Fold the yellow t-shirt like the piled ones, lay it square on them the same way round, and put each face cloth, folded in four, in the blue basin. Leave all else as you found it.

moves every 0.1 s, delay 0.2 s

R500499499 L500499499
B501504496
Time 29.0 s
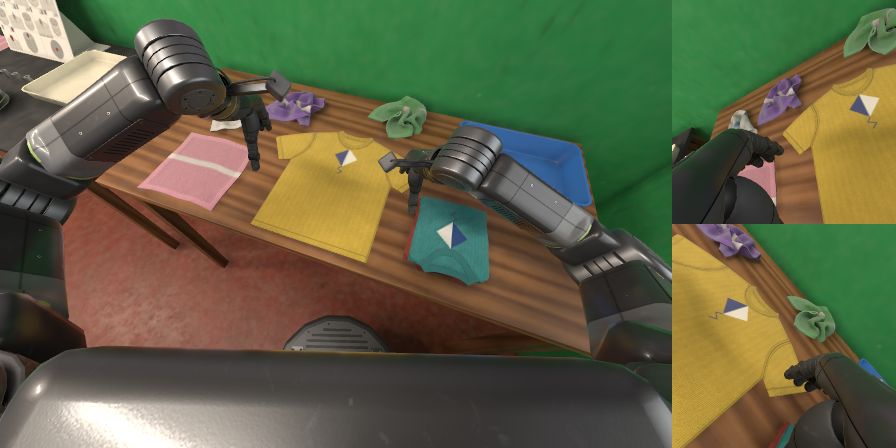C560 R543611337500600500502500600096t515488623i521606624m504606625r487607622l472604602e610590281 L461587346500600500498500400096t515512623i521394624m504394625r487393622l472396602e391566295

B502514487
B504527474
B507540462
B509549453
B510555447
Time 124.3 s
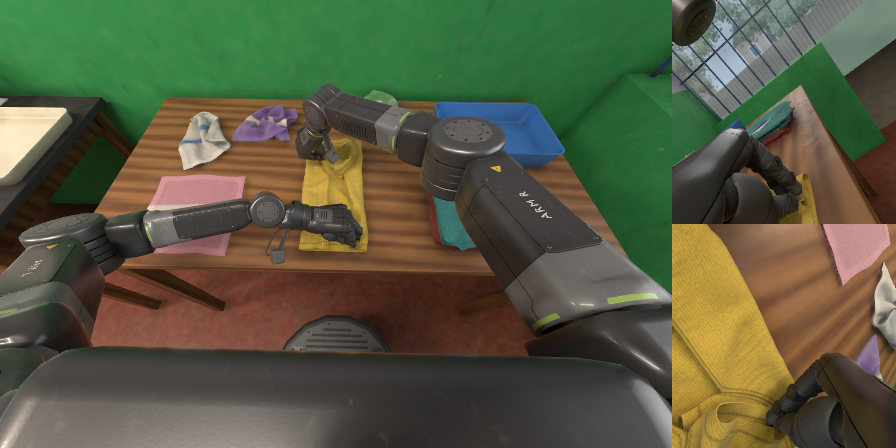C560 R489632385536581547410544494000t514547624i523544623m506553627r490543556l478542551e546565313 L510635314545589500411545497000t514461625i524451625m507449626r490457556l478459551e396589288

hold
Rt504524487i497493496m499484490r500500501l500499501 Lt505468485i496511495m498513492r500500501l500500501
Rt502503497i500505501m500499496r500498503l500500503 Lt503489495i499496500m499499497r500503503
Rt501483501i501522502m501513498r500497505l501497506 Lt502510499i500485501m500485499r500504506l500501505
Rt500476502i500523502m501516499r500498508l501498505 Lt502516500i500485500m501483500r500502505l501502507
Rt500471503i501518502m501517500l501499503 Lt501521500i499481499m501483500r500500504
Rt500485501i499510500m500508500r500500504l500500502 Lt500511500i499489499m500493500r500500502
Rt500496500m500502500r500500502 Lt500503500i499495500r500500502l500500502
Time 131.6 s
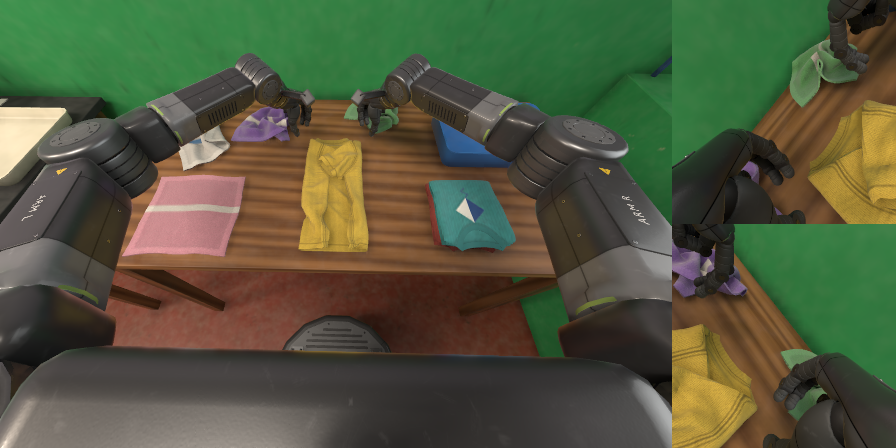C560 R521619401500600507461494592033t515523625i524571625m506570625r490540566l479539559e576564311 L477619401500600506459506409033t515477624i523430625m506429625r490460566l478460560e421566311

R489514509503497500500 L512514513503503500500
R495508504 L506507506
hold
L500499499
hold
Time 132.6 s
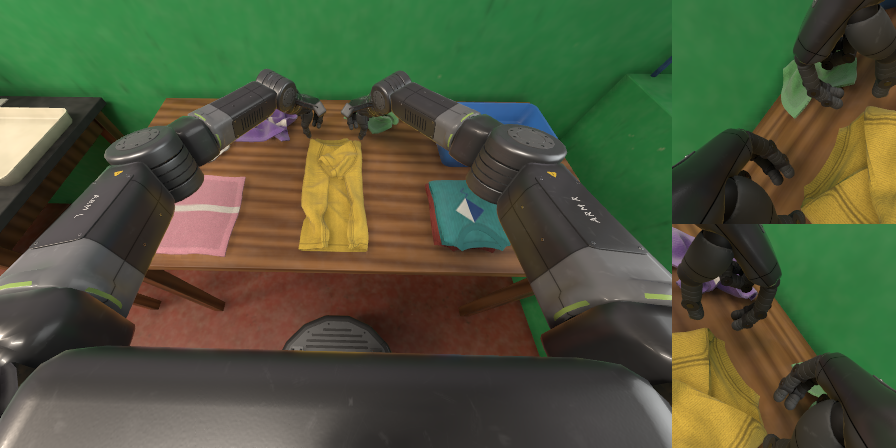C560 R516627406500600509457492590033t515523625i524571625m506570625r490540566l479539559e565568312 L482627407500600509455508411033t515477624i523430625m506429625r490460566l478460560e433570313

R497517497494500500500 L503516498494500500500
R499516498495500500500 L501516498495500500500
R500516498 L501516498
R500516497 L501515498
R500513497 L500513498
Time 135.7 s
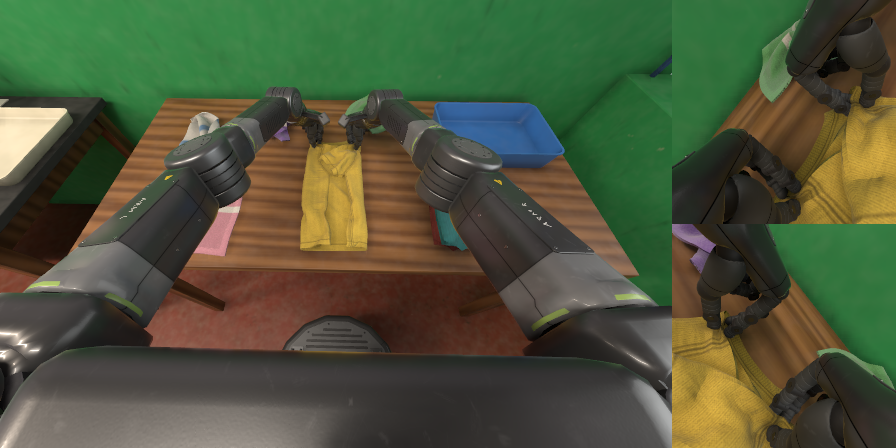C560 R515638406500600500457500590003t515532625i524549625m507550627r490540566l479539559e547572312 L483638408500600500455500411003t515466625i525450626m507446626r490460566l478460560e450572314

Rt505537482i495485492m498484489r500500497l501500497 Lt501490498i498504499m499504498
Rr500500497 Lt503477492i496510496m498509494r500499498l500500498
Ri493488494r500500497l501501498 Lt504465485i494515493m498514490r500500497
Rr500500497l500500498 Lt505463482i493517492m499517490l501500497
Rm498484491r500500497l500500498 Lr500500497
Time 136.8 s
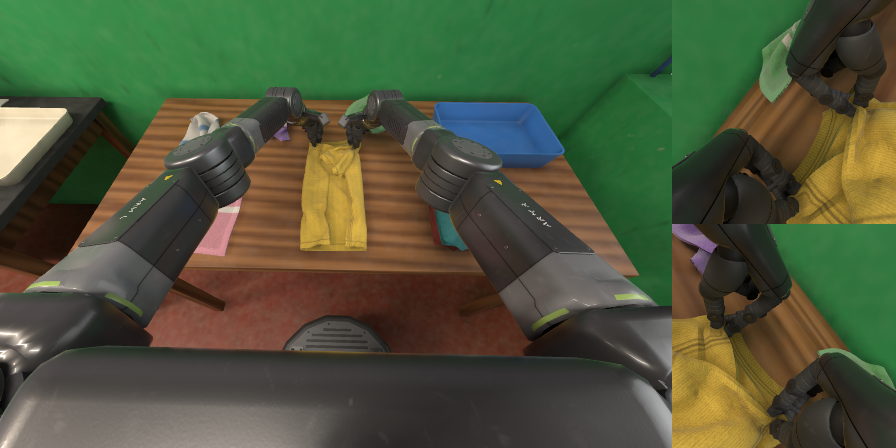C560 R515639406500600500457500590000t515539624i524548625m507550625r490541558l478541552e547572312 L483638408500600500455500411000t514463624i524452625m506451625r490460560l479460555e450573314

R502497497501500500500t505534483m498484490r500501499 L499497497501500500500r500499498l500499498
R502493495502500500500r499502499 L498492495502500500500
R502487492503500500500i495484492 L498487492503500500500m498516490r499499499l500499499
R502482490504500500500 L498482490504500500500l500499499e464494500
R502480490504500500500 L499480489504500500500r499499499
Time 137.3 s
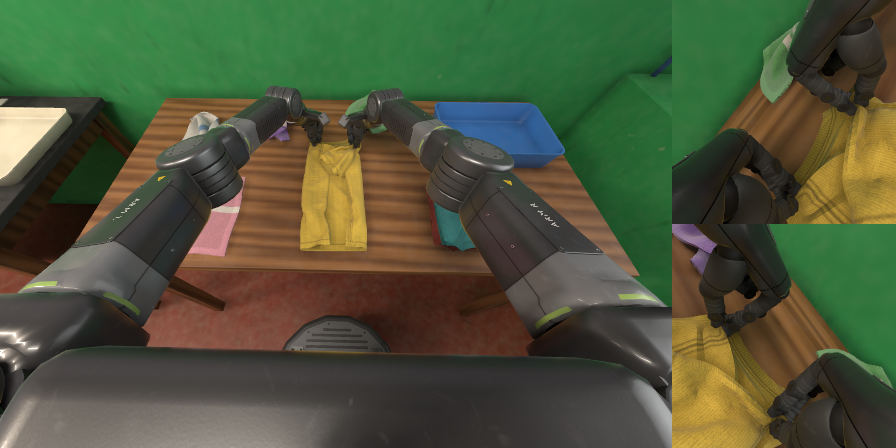C560 R515637404500600502457499590000t514539624i523548625m506549625r490543556l478542551e558572311 L483637406500600502455501411000t514462624i524453625m507451625r490459557l478459552e441573313

R501480490504500500500e526489500 L499479490504500499500r500498499
R501481491504500500500 L499481490504500499500
R501483492503500500500 L498483492503500500500
R501486494503500501500 L499487493502500500500
R500491495 L500491496
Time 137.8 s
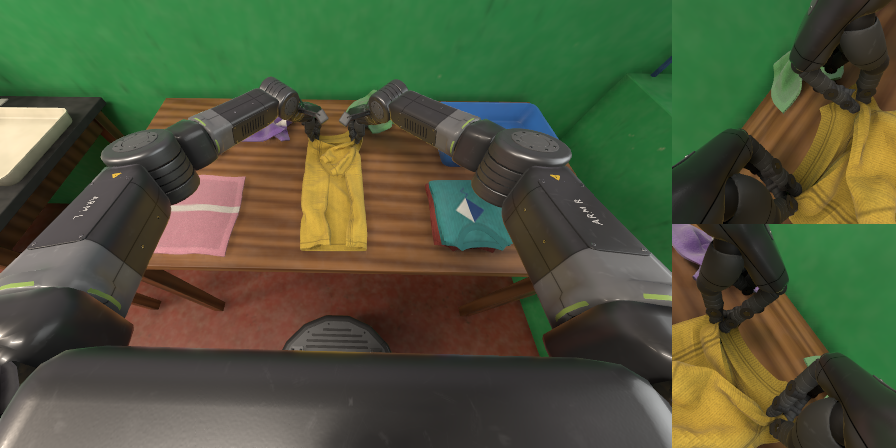C560 R516628401500600509457492590000t515539624i524548625m506549625r490543556l478542551e572567311 L482628403500600509455508411000t513462624i524453625m506451625r490457556l478458551e427569312

L500496497501500500500
hold
hold
hold
hold
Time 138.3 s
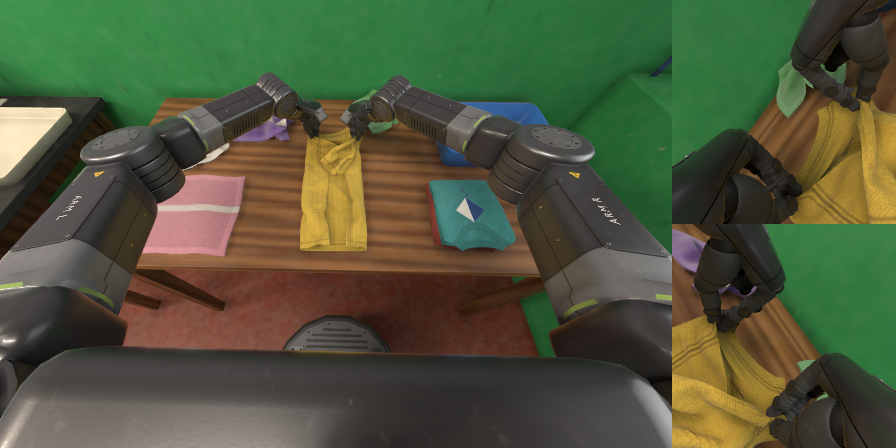C560 R516626400499599510457490590000t515539624i524548625m506549625r490543556l478542551e574567311 L482625401500599511455510411000t513462624i524453625m506451625r490457556l478458551e425569312

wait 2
R500498499 L500498499
R500495496 L500494496
R501490493501500500500 L500489493501500500500
R501484489502500500500 L499484489
R501480486502500500500 L499480485502500500500
R501477482502500500500 L499477482502500500500
R501476480502500500500 L499476479502500500500
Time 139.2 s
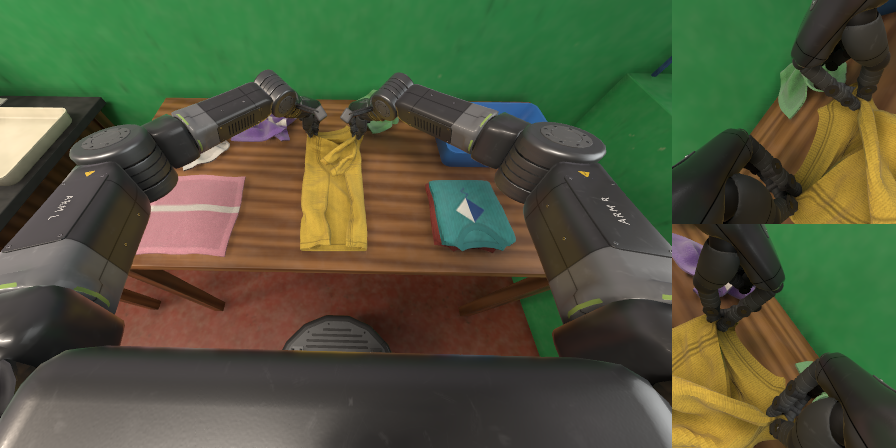C560 R516621397499599512457489590000t515539624i524548625m506549625r490543556l478542551e579564310 L482621399500599512455510411000t514462624i524453625m506451625r490457556l478458551e420566311

R501477478502500500500 L499477478502500500500e481489494
R500479477502500500500 L499478477503500500500e481489494
R500480477503500500500 L499481477
R500483476e515491495 L500483476502501500500
R500484475502500500500 L500483475503501500500
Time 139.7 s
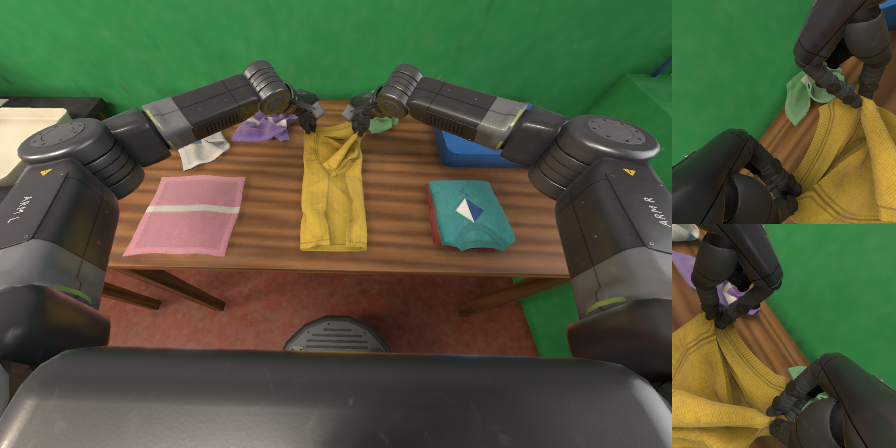C560 R516611388499599516457485589000t515539624i524548625m506549625r490543556l478542551e589560308 L481611389500599516456515412000t514462624i524453625m506451625r490457556l478458551e410562308

R500485474503500499500 L500485473503500500500
R500485472503500499500 L500485471503500500500
R499486471503500500500 L500486471502500500500
R500487470503500500500 L499487470502500500500
R500489470503500500500 L500489469503500500500e487496492
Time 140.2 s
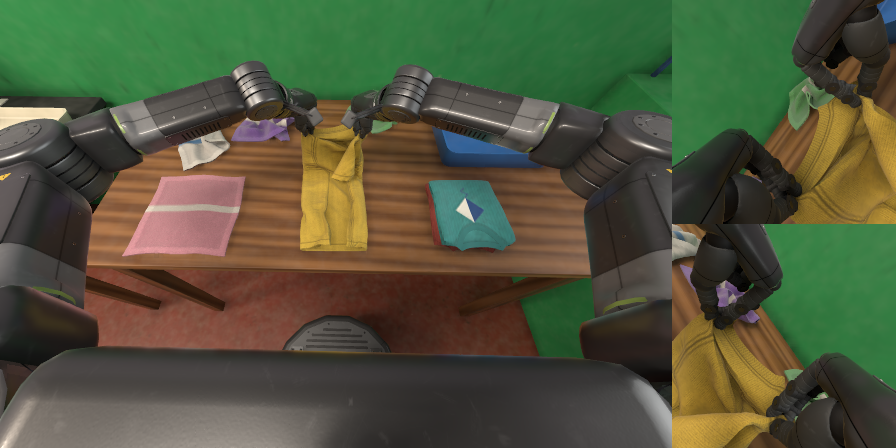C560 R516603375500598521457481588000t515539624i524548625m506549625r490543556l478542551e597557304 L482603377500598521455519413000t514462624i524453625m506451625r490457556l478458551e402560304

R499492470502500500500e510497494 L500492469503500500500
R499495470502500500500e510497494 L500495469503500500500
R500498471503500500500 L499498470503500500500
R500501471504500500500 L499501470504500500500
R499504470505500500500 L500505469505500500500
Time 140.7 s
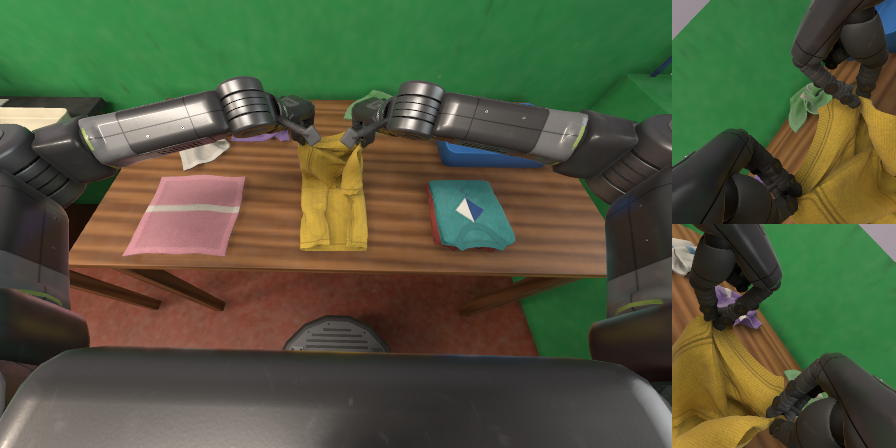C560 R516600361500597526457476587000t515539624i524548625m506549625r490543556l478542551e602557301 L481599362500596526455524414000t514462624i524453625m506451625r490457556l478458551e395560299

R500507470505500500500 L500507469505500500500
R500509470505500500500 L500510469504500500500
R500511470505500499500e504511495 L500511470505500500500
R499513471505500499500e503513496 L500512470505500500500
R499513472505500500500e501513496 L500513471505500500500
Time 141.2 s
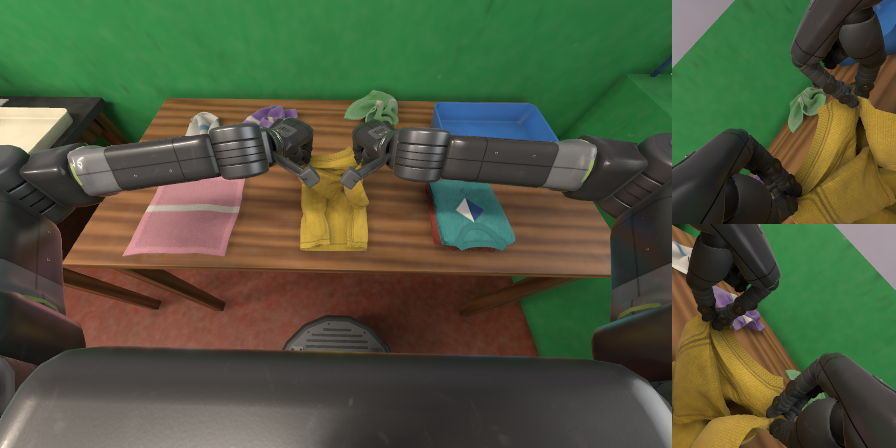C560 R516603347500594534457469585000t515539624i524548625m506549625r490543556l478542551e606562298 L481603348500594534456531416000t514461624i524453625m506451625r490457556l478458551e391566295

R500514473504500500500 L499514472504500501500
R500513475504500500500 L500514474504500500500
R500516475504500500500 L500516474504500500500e499514494
R499518476504500500500 L500517476504500500500
R499520477504500499500 L500519477504500501500
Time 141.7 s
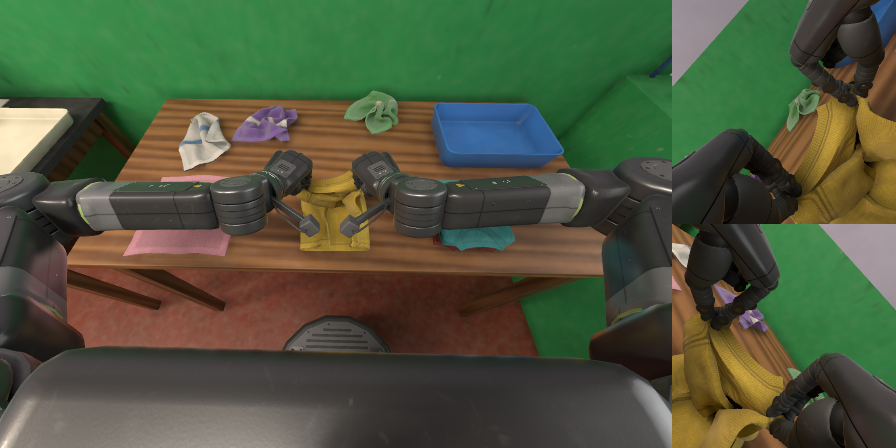C560 R516610335500591542457463582000t515539624i524548625m506549625r490543556l478542551e606570296 L481610335500591542456537419000t514461624i524453625m506451625r490457556l478458551e390574291

R500521479504500499500 L500521478504500500500
R500520481504500500500e497519494 L500521479504500500500
R500519483504500500500e498516495 L500519482504500500500
R500516487503500500500 L500516487
R500512491502500500500 L500512491502501500500
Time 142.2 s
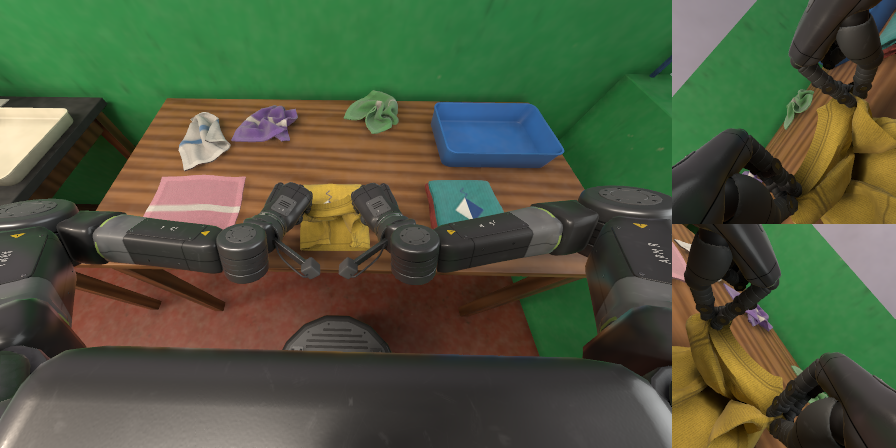C560 R516619325500588548457457579000t515539624i524548625m506549625r490543556l478542551e604580293 L481619325500588548456543421000t514461624i524453625m506451625r490457556l478458551e391583287

R500507495 L500507495
hold
R500500499
hold
hold
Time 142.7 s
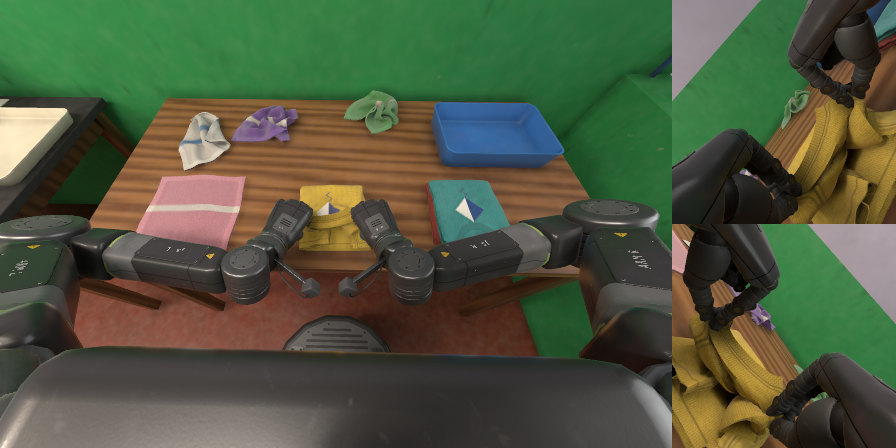C560 R515624322500587550457455578000t515539624i524548625m506549625r490543556l478542551e604583292 L481624321501587550455545423000t514461624i524453625m506451625r490457556l478458551e390585285

hold
R500499500
R500499501 L500499501
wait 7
R500501499502500500500 L500501499502499500500
R500503498504500500500 L499503498504499500500
R501505497506500500500 L499505497506500500500
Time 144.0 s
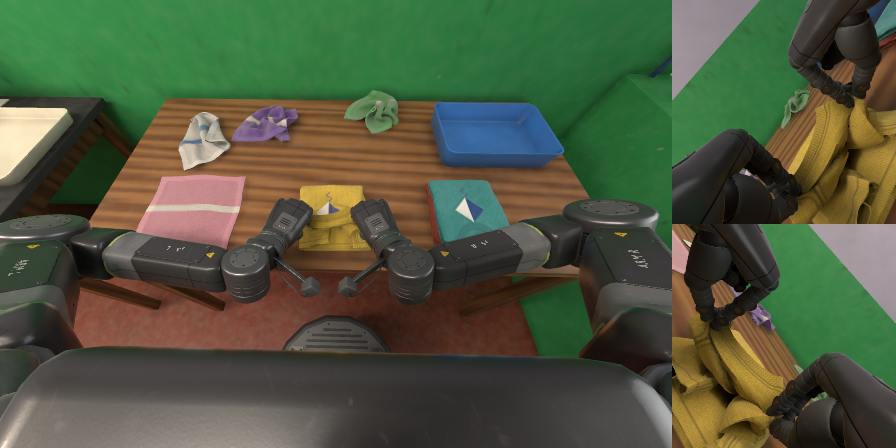C560 R515624322500586550457455578000t515539624i524548625m506549625r490543556l478542551e604583292 L481624322501586550455545423000t514461624i524453625m506451625r490457556l478458551e390586285

R501506497507500500500 L500506497507500500500
R501508496509500500500 L500508497508500500500
R500509496510500500500 L500509496510500500500e502510494
R501510495510500500500 L499510496511500500500e502510494
R501510496510500500500 L500510496511500500500
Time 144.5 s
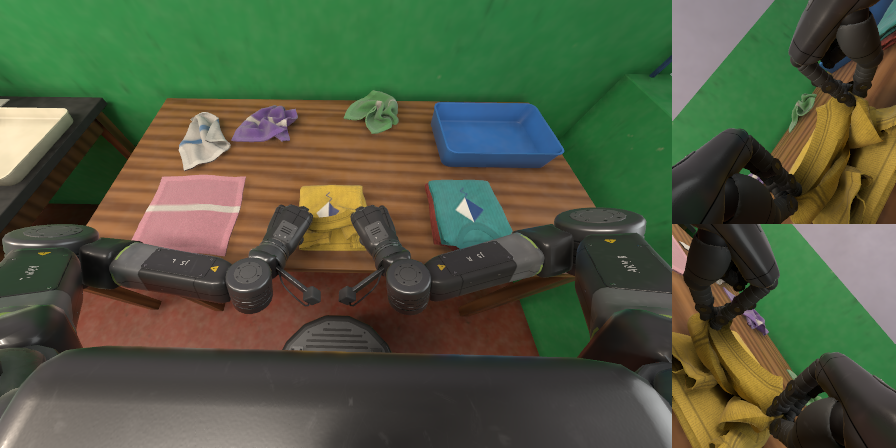C560 R516627321500580560457446572000t515539624i524548625m506549625r490543556l478542551e603589289 L481627321500580560456553428000t514461624i524453625m506451625r490457556l478458551e391590282

R501510496510500500500 L500509497510500500500
R500508497509500500500e495509498 L500508497508500500500
R500506497507500500500 L499506498506500500500
R500504498505500500500 L499505498505500500500
R501502499 L500502499
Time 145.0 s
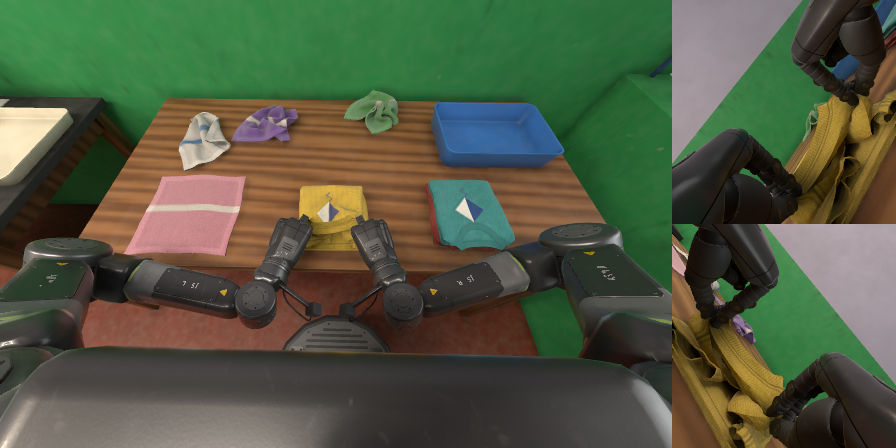C560 R516631320500569572457435562000t515539624i524548625m506549625r490543556l478542551e601594287 L480631320500569572456565438000t514461624i524453625m506451624r490457556l478458551e392595280

hold
hold
hold
R501499498t504530485i495487494m499486492r500500501 L499498498t505469485i494514493m499512492r500500501
R501498497t502515494i498498498m500498497r500500503l500500502 L499498497t503484493i498500499m500501497r500501502l500500502
R501498497t501497500i501513502m501511500r500498507l501498504 L499498497t502503499i500489500m501489500r500501505l501503505
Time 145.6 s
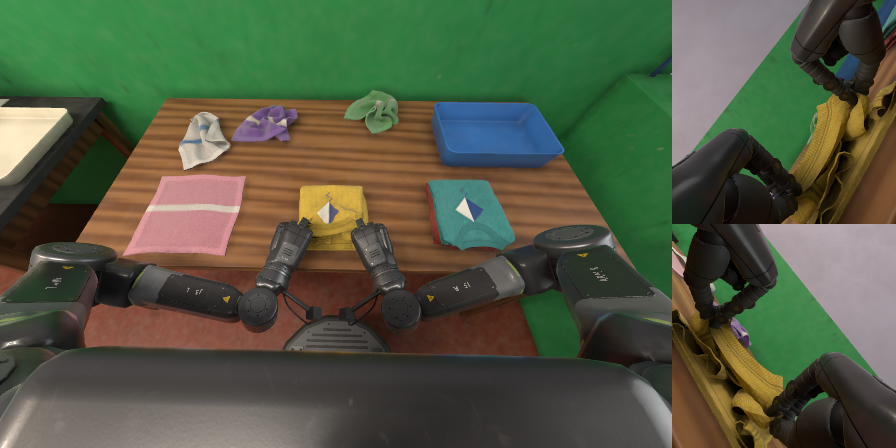C560 R516632319500567574457433560000t515539624i524548625m506549625r490543556l478542551e601594287 L480632320500567574456567440000t514461624i524453625m506452624r490457556l478458551e393596279

Rt500490501i499515501m500515501r500497508l501497507 Lt501510501i499484500m500485501r500502505l501504506
Rt500487501i500514499m500515501r500498506l501498506 Lt501514502i499485500m500485502r500501504l501502506
Ri499508499m500508501r500499503 Lt500510501i499490500m500492501
Rt500497500m500502500r500500502 Lt500503500i499497500m500498500r500500502l500499503
Ri499501501l500500501 Li500501500r500500502
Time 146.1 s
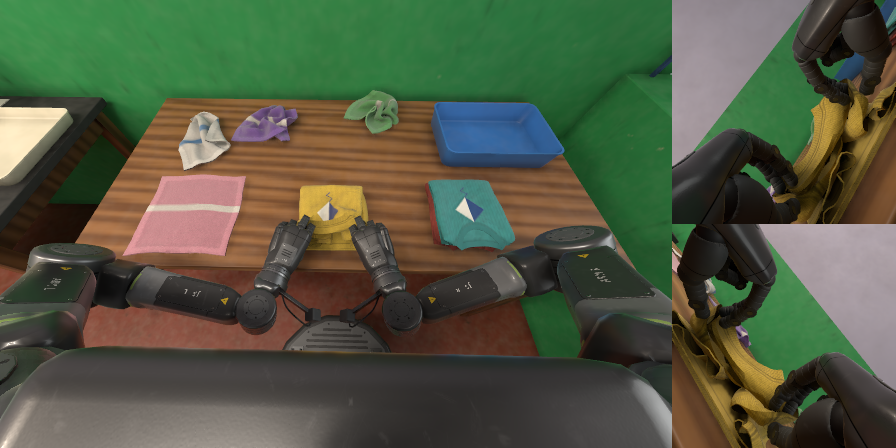C560 R516631318500567574457433560019t515530624i525563625m506565625r490540564l479539558e601594286 L480631319500567574456567440020t515470624i524436625m506435625r490459562l479461558e392596279

Rm500499500 Lm500501500r500500502l500500501
Ri500499500 Lr500500502
hold
Lr500501501
Lr500501501
hold
R502498499498500499500 L498498499498501500500
R505495497496499499500 L495496497496501500500
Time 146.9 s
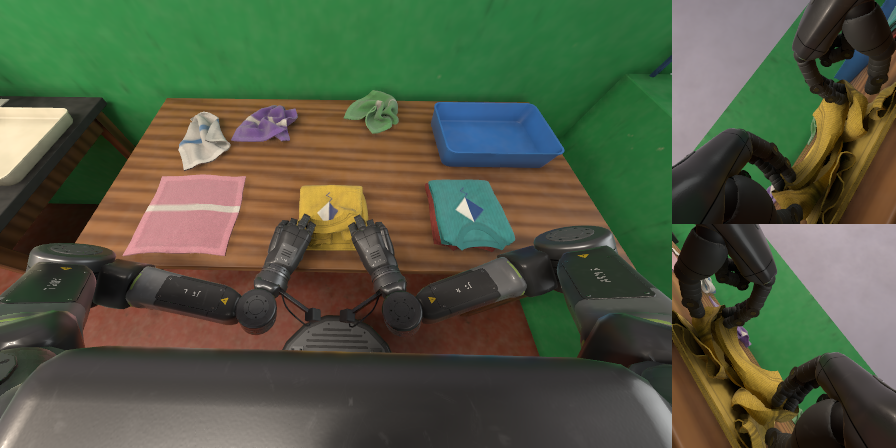C560 R516631318500567574457433560021t515529624i524564625m506565625r490540566l478539559e601594286 L480631319500567574456567440021t515471624i524435625m506435625r490460566l478461560e392596279

R509491496492499499500 L491492496492501501500
R512489495489498499500 L489489495489501502500
R514487498486498499500 L487486498486502502500
R515485501484498499500e522468500 L485485501484502502500e480467501
R515484506483499499500e521463502 L486484507483502501500
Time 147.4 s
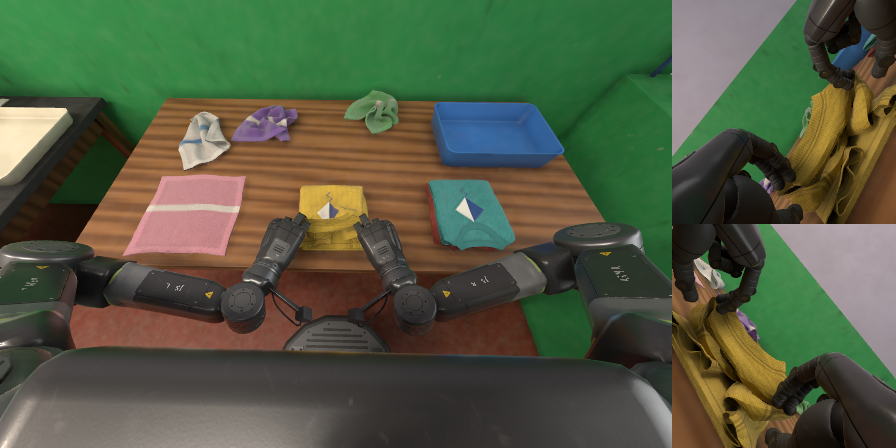C560 R521628316500577564454443569021t515529624i524564625m506565626r490540566l478539559e608588286 L476628317500577564453556432021t515471624i524435625m506435625r490460566l478461560e386588277

R515483511483499499500 L486484512482501501500
R514484515483499499500 L487484516482501501500
R514484518482499500500 L488484518483501501500
R513484520482499500500 L488484520483501501500
R513485521482499500500 L488485521482501501500
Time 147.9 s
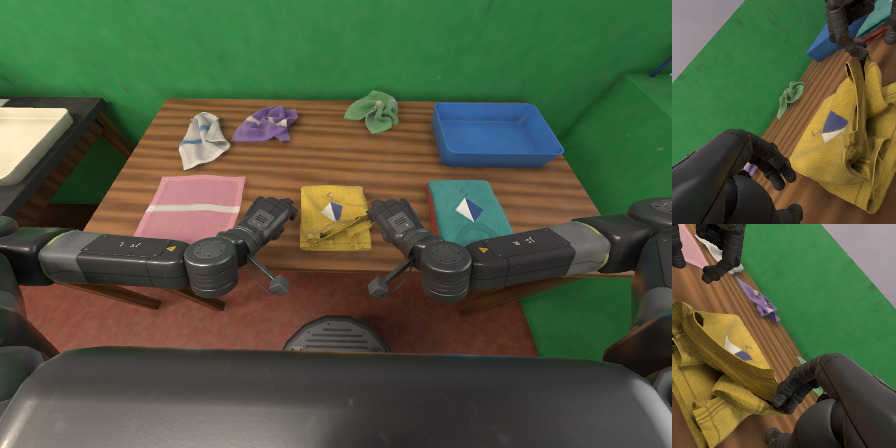C560 R528621321500592539452466581021t515529624i524564625m506565626r490540566l478539559e618569285 L469621322500592539450534420021t515471624i524435625m506435625r490460566l478461560e378570278

R513486523485499500500 L488485523484501500500
R514487524488500500500e507471497 L487487524488501500500
R515488526490500500500 L487488527490500500500
R515488529491500500500 L486489530491500500500
R514490531492500501500 L487489531492500500500e503484507
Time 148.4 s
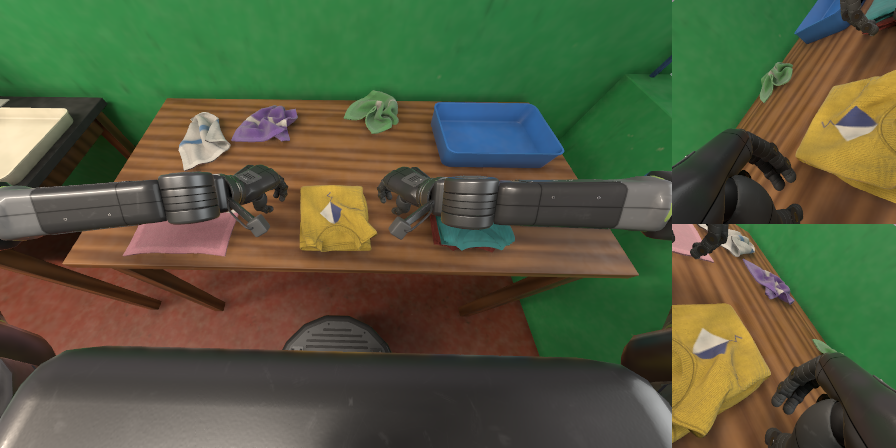C560 R534615332500599516451486586021t515529624i524564625m506565626r490540566l478539559e622554284 L462615333500599516449513415021t515471624i524435625m506435625r490460566l478461560e376558278

R513491532493500501500 L488490531493500500500e505486509
R511492527494500500500 L491492527495500500500e506491509
R508494520496500500500 L493494521496500500500e506494508
R505496511498500500500 L496496512
L498498504
